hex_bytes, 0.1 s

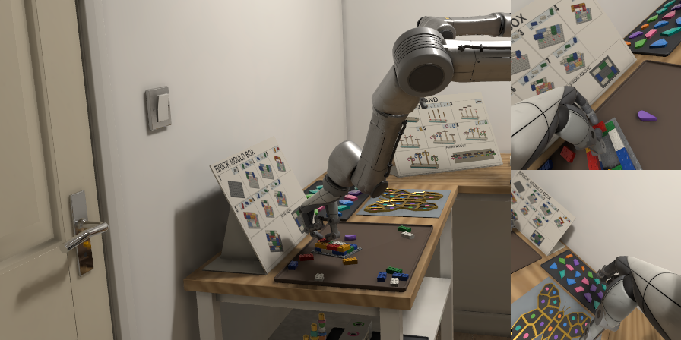R 428 231 2014, 0 100 0, -97 0 23, 104, tips 9 -10 133, 25 112 135, 7 113 135, -11 113 131. L 137 499 1593, 8 100 1, 80 -6 -60, 2, tips 18 -38 122, 19 -64 124, 7 -48 72, -11 -45 63. Camera 528, -1 19 98, 100 6 0

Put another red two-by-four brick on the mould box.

8008008008008008000008008008008008008008008008008008008007FD815802839805804FFF800800800800800800800800800800800800
